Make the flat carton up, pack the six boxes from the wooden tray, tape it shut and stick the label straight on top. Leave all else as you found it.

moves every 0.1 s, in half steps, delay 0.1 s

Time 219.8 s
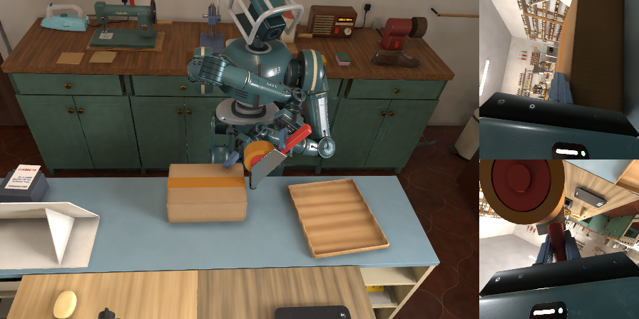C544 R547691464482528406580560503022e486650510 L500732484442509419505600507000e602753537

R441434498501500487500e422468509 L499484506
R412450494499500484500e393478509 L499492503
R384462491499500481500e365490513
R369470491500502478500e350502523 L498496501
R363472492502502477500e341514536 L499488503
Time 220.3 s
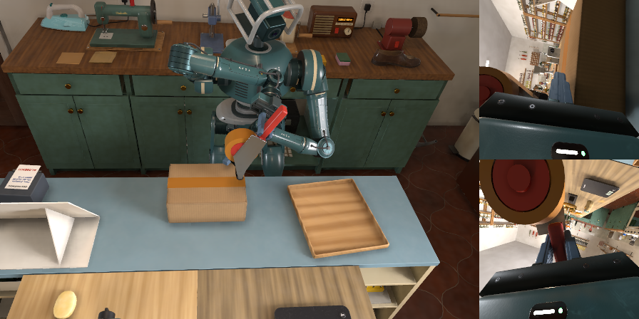C544 R527679463487531406588548504022e464645511 L500730484442509419505600508000e601753536

R361474494503500479500e341534546 L499478506
R356480492501500480500 L499470506
R353488492500502478500 L500464507
R350494491502502477500 L500462507
R350498491502502477500 L498464508
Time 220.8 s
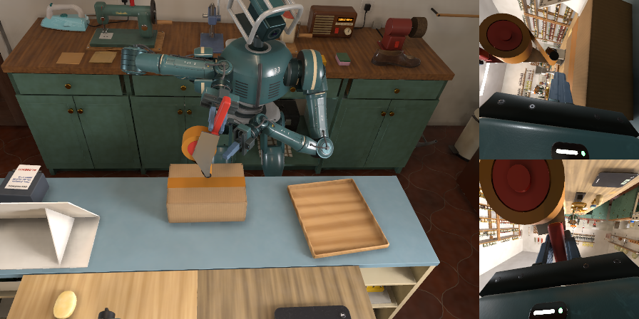C544 R490674460494535407596528504022e423656524 L500723486442509419505600507000e600751533

R349500492502502477500e398586613 L497472507
R349500492502502477500 L499480503
R353498492500502478500 L501490502
R363498492501502480500
R396498495502502484500
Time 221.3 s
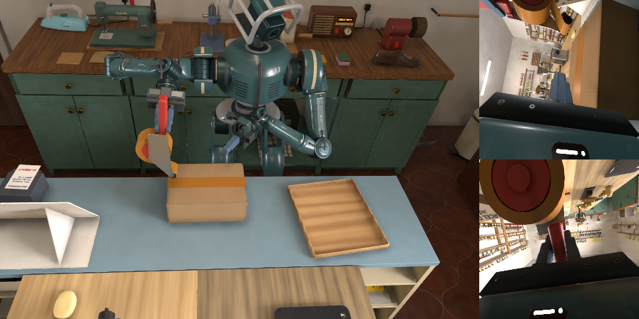C544 R451674457501537407600507504022e398679552 L499717487442509419505600507000e597750531

R433496497501500490500
R470498498
R487498499
hold
hold
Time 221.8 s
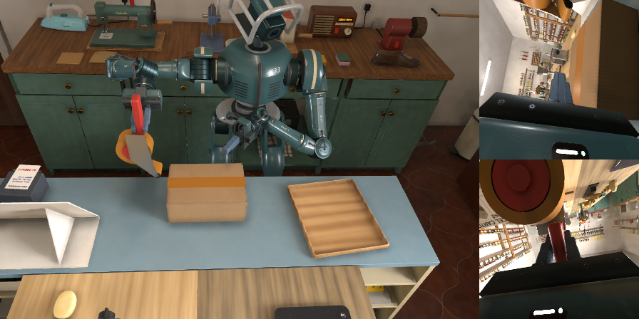C544 R438674456504538408600501504022e395687561 L499717487442509419505600507000e597750531

hold
hold
hold
R502498503
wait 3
R501494502 L500496500e502492496
R501482502e501484502 L501484502e502480496
R501466502e500468500 L501468502e501466497
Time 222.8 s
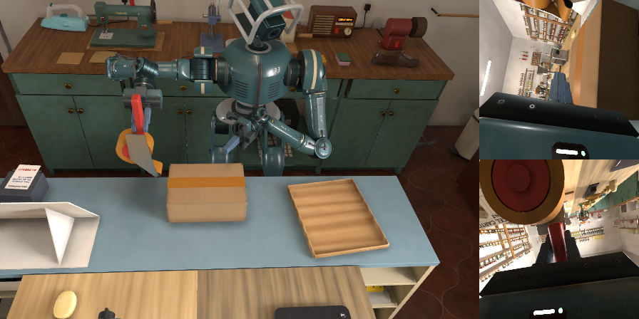C544 R438674456504538408600501504022e395686561 L499717487442509419505600507000e597749531

R500450500e500456500 L501454502e498456497
R500446500500500500500e501452497 L500446500e495454496
R500448500e501456497 L500450500e496456498
R501454502e500458500 L500454500e499456498
R501456502e500458500 L500460500e501458502
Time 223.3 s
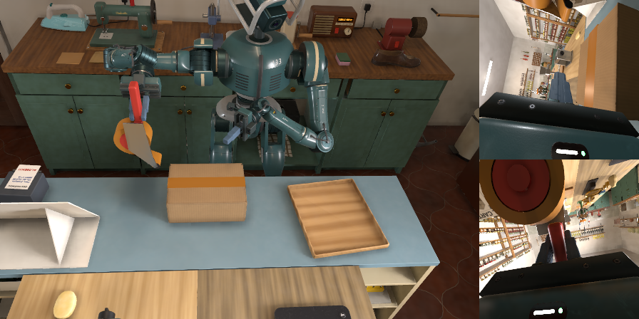C544 R438662456504538408600500504022e395676560 L499706487442509419505600507000e596739530

R501454502e500456500 L500458500e500458500
R500460500e499460503 L501462502e501460502
R500470500e499464506 L501472502e506462506
Le506480506
hold
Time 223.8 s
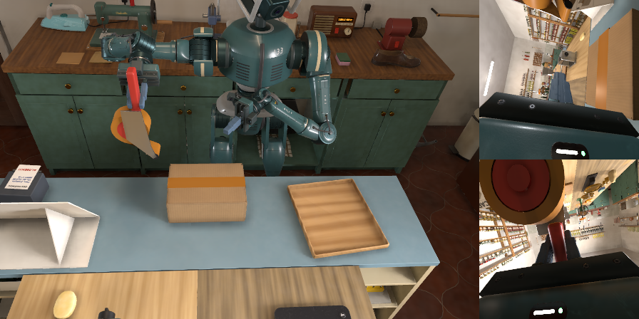C544 R438652456504538408600500504022e395664561 L499696487442509419506600507000e597727530

hold
hold
hold
L500498500
B500496500
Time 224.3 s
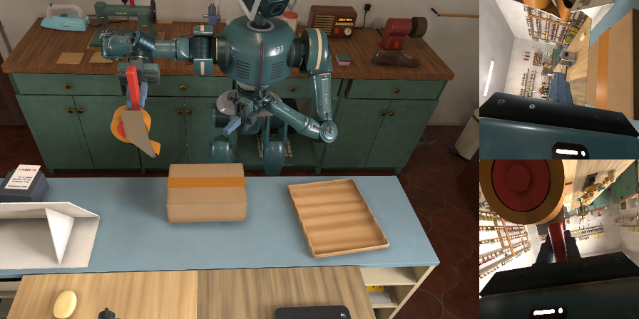C544 R438652456504538408600500504022e395665561 L499696487442509419505600507000e597727530

B501490500
B501483500
B502478500
B502473501
B502469501
